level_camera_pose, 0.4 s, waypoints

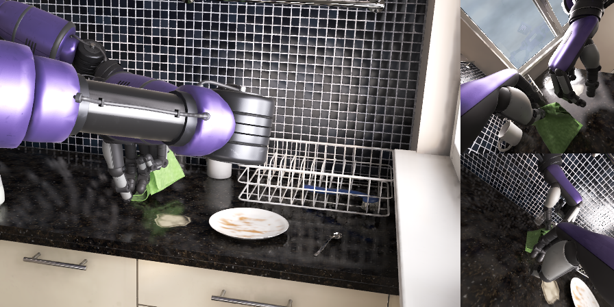R -239 548 1562, 6 98 17, 31 -18 93, 23, tips 26 57 218, 41 106 219, 11 106 219, -17 71 115, -37 69 105. L -184 473 1706, 34 93 -14, -84 37 40, 3, tips 26 -63 218, 42 -91 220, 11 -92 220, -18 -75 98, -39 -74 89. Camera 614, 1 27 96, 100 -4 0
R440637641506598517531482593023t500500500i500500500m500500500r500500500l500500500 L454618676534593486416537540003t500500500i500500500m500500500r500500500l500500500

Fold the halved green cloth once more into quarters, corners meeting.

Ri500501500m500500499 L452613678552582476426557535000t503475492i497512495m499511494l501500500
